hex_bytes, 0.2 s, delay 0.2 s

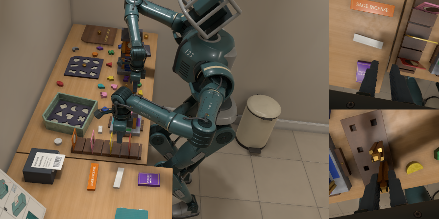R -16 1133 1383, 0 100 0, 4 0 100, 15. L -54 1027 945, 0 100 1, 3 -1 100, 21. Base. Camera 1223, 8 67 74, 99 -12 0

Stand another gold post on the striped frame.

7DE729654800800800FFF800800800800800800CFB800800800
